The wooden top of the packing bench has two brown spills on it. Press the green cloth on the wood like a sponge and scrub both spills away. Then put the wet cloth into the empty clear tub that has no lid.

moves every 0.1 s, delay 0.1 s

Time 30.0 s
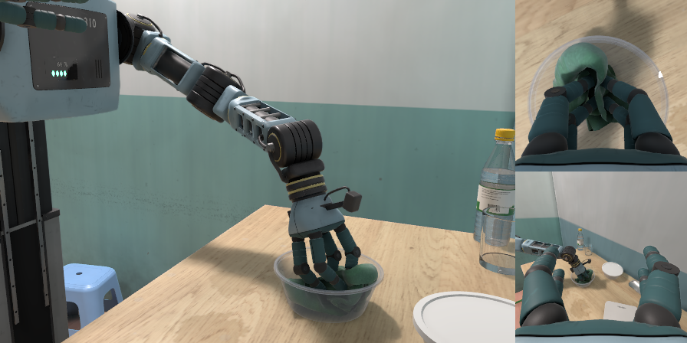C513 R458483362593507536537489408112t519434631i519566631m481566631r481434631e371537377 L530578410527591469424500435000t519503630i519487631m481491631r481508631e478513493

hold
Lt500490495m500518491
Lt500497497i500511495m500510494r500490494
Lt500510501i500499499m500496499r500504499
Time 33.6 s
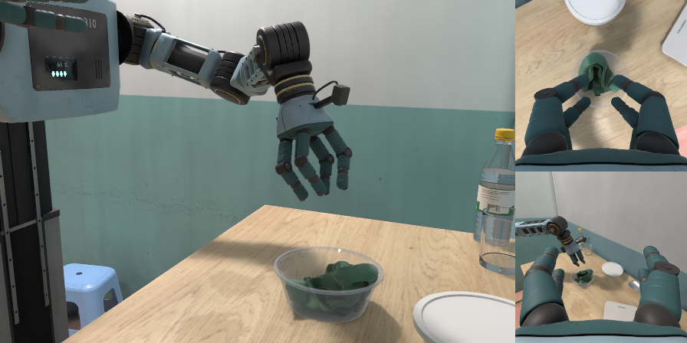C513 R458483362593507536537489408112t519434631i519566631m481566631r481434631e371537377 L525542416527591469424500435031t519524631i519476631m481476631r481524631e488505506

hold
hold
hold
hold
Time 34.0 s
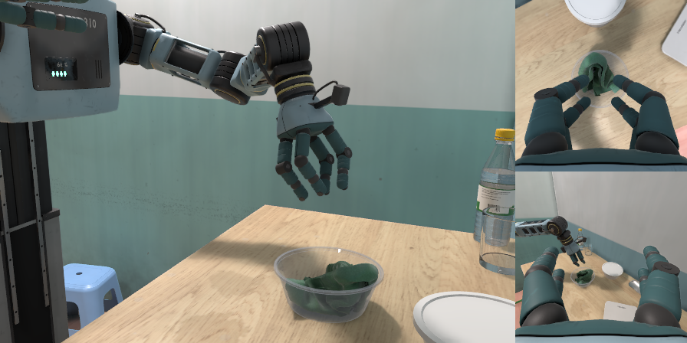C513 R458483362593507536537489408112t519434631i519566631m481566631r481434631e371537377 L525542416527591469424500435031t519524631i519476631m481476631r481524631e488505506

done
